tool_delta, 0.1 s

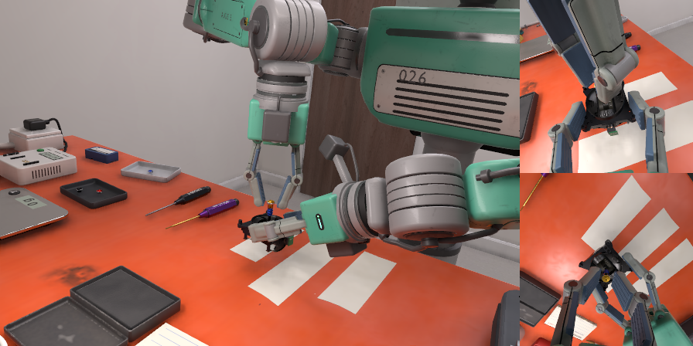R 31 210 520, 0 100 0, 99 0 -11, 18. L 40 248 511, -62 49 61, 71 2 70, 57. Base. Camera 310, 2 32 95, 100 -7 0

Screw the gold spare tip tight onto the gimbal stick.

R500500501500500500491 L500500500500500500491
